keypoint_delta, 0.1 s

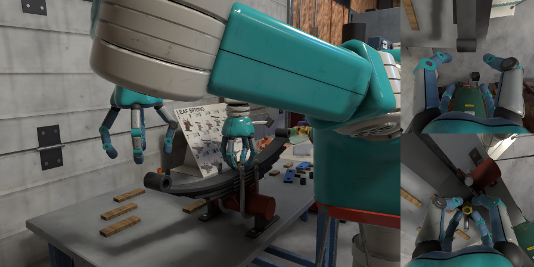R 95 222 788, 0 100 1, -56 1 -83, 27, tips 0 -20 123, 20 0 123, 0 20 123, -21 0 123. L -107 117 518, 1 100 0, 99 -1 13, 77, tips 0 45 123, 45 0 123, 0 -45 123, -45 0 123. Base. Camera 381, 0 17 98, 100 3 0

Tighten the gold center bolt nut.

R500500500498499496503499503t500502500i498500500m500497500r502500500 L500500500496500499505500501t500500500i500500500m500500500r500500500 B500500500
